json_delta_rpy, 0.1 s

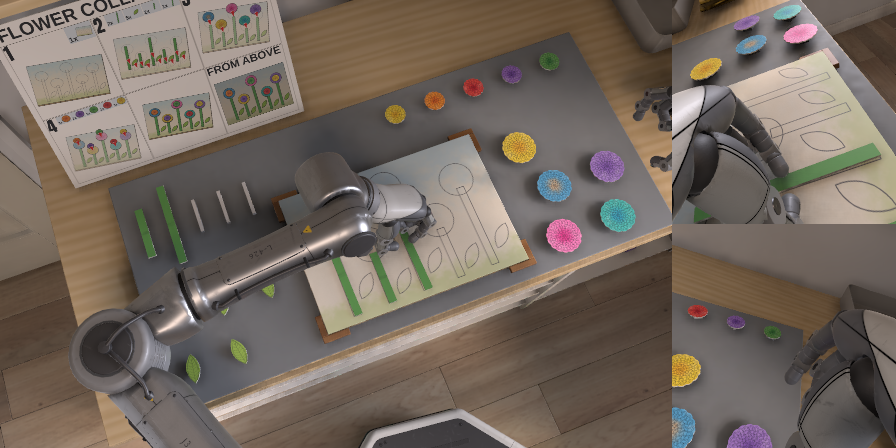R 568 -369 159, 2 28 -96, 100 -9 0, 40, tips 13 12 129, 16 89 130, 7 47 80, -11 44 72. L 530 13 36, -29 -2 -96, -22 98 5, 8, tips 17 -33 122, 19 -66 123, 7 -47 79, -11 -44 71. Base. Camera 250 194 1089, 31 -7 -95, -24 -97 0

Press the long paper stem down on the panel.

{"right": {"grip": 0.39}, "left": {"position": {"x": -0.2, "y": 0.0, "z": -2.6}, "rotation": {"roll": 0.0, "pitch": 0.2, "yaw": 0.0}, "thumb": {"thumb_x": 0.2, "thumb_y": -1.1, "thumb_z": 0.2}}}
